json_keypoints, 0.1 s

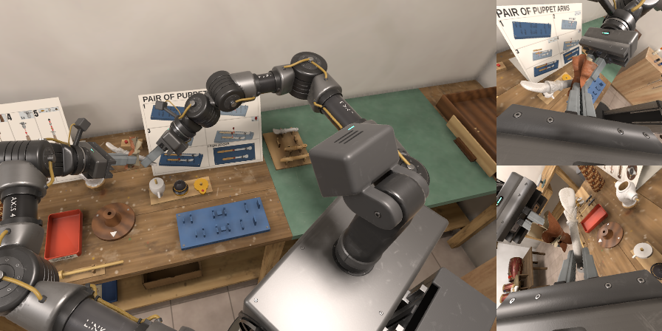R 611 38 304, 27 78 -57, 58 -60 -55, 14. L 626 76 333, -14 -81 -57, -98 3 20, 2. Base. Camera 49 292 1047, 38 -47 -80, -73 -68 5
{"right": {"points": [578.3, -55.0, 372.6, 601.4, 48.3, 313.6, 620.8, 28.0, 295.2]}, "left": {"points": [642.9, 172.5, 401.8, 615.0, 75.9, 335.3, 636.3, 75.2, 330.9]}, "base": [0.0, 0.0, 0.000]}

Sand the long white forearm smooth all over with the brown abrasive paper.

{"right": {"points": [578.2, -55.6, 372.2, 605.2, 43.5, 309.4, 616.8, 31.4, 298.5]}, "left": {"points": [657.9, 191.7, 414.9, 630.4, 95.4, 348.2, 649.9, 94.7, 344.1]}}
